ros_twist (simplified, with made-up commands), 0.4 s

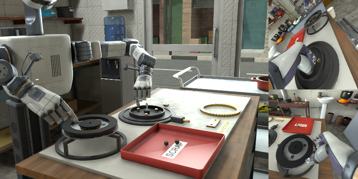R 489 -158 133, -4 58 -82, 100 7 0, 54, tips 15 -1 125, 15 94 125, 7 44 74, -10 40 67, -21 39 59. L 402 278 55, 7 -12 -99, -49 86 -14, 0, tips 21 -44 81, 18 -47 124, 6 -44 74, -10 -40 66, -22 -38 59. Base. Camera 1190 -592 406, -67 71 -23, 73 68 -3

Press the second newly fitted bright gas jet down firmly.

right_twist: {linear: {x: 0.000, y: 0.000, z: 0.000}, angular: {x: 0.00, y: 0.00, z: 0.00}}
right_gripper: {position: 0.055}
right_thumb: {thumb_x: 0.000, thumb_y: 0.000, thumb_z: 0.000}
right_index: {index_x: 0.000, index_y: 0.000, index_z: 0.000}
right_middle: {middle_x: 0.000, middle_y: 0.000, middle_z: 0.000}
right_ring: {ring_x: 0.000, ring_y: 0.000, ring_z: 0.000}
right_little: {little_x: 0.000, little_y: 0.000, little_z: 0.000}
left_twist: {linear: {x: -0.005, y: 0.010, z: -0.023}, angular: {x: 0.00, y: 0.00, z: 0.00}}
left_gripper: {position: 0.000}
left_thumb: {thumb_x: 0.000, thumb_y: 0.000, thumb_z: 0.000}
left_index: {index_x: 0.000, index_y: 0.000, index_z: 0.000}
left_middle: {middle_x: 0.000, middle_y: 0.000, middle_z: 0.000}
left_ring: {ring_x: 0.000, ring_y: 0.000, ring_z: 0.000}
left_little: {little_x: 0.000, little_y: 0.000, little_z: 0.000}
cmd_vel: {linear: {x: 0.000, y: 0.000}, angular: {z: 0.000}}
